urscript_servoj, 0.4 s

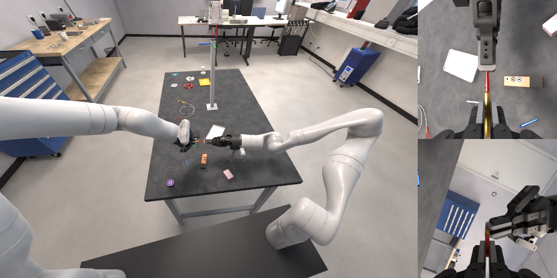R joints -57 78 -60 125 -69 32 -77, 467 -131 160, 27 96 -1, -41 12 90, 3. L joints 11 23 -32 109 0 16 74, 476 -50 180, 33 -51 -79, -84 22 -49, 6. Camera 20 -19 704, 64 -16 -75, -24 -97 0
servoj([-0.9906, 1.3544, -1.0510, 2.1828, -1.1961, 0.5534, -1.3461]) # right
rq_move(246) # right
servoj([0.1904, 0.4015, -0.5640, 1.8946, 0.0052, 0.2769, 1.2850]) # left
rq_move(238) # left

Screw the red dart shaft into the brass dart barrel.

servoj([-0.8597, 1.1736, -0.8040, 2.1851, -1.3518, 0.8410, -1.7145]) # right
rq_move(255) # right
servoj([0.1875, 0.4010, -0.5658, 1.8972, 0.0045, 0.2724, 1.2868]) # left
rq_move(255) # left
